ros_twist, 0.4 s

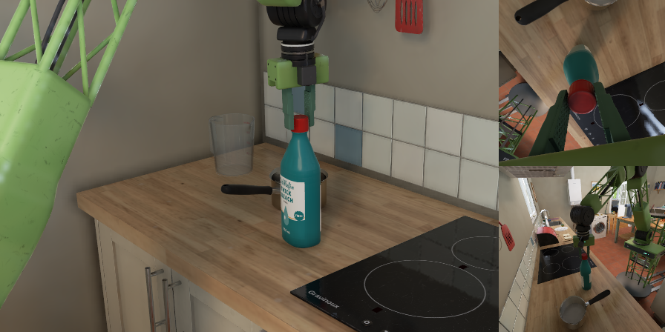R 893 117 243, 1 -1 -100, 91 -41 1, 34. Camera -170 -700 626, 70 63 -33, 66 -75 -4

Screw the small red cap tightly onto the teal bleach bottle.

twist: {linear: {x: 0.003, y: -0.001, z: -0.004}, angular: {x: 0.01, y: 0.01, z: -1.56}}
gripper: {position: 0.000}
